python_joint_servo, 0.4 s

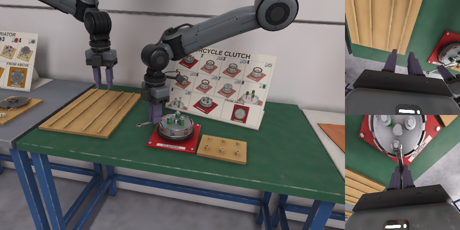R joints 16 16 -91 87 -41 -65 -8, 117 4 99, 0 0 -100, -67 -74 0, 10. L joints 7 51 -65 115 -53 -57 -54, 181 212 177, 0 0 -100, 8 -100 0, 32. Torso joints 756. Base. Camera -579 -187 488, 87 17 -46, 20 -98 3
right.servo_j([0.285, 0.277, -1.593, 1.520, -0.714, -1.140, -0.148])
right.gripper.move(0.010)
left.servo_j([0.126, 0.889, -1.132, 2.000, -0.929, -0.994, -0.949])
left.gripper.move(0.032)
torso.move(0.756)
base.move(0.000, 0.000, 0.000)

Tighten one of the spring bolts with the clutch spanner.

right.servo_j([0.261, 0.274, -1.554, 1.516, -0.701, -1.156, -0.108])
right.gripper.move(0.000)
